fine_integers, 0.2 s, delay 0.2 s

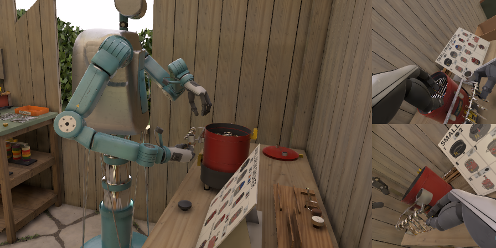R 323 -224 981, 25 97 -4, 92 -24 -31, 1, tips 15 38 125, 21 54 126, 4 54 126. L 372 -157 1111, 18 -13 -97, -71 67 -22, 21, tips 15 -29 125, 21 -64 125, 4 -65 125. Base. Camera 246 -1360 1401, 6 96 -27, 100 -4 6
32268,-22421,98136,-15193,-8413,-11459,80,1542,3820,12483,2103,5388,12567,414,5412,12588,37216,-15721,111068,-12015,27573,-2873,2065,1493,-2885,12452,2131,-6441,12504,372,-6458,12507,0,0,0

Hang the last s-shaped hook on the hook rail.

32254,-22418,98105,-15202,-8410,-11455,557,1547,3507,12500,2113,5669,12569,410,5711,12574,37228,-15741,111059,-12016,27573,-2873,2053,1509,-2913,12370,2128,-6446,12502,374,-6464,12504,-3,-19,1
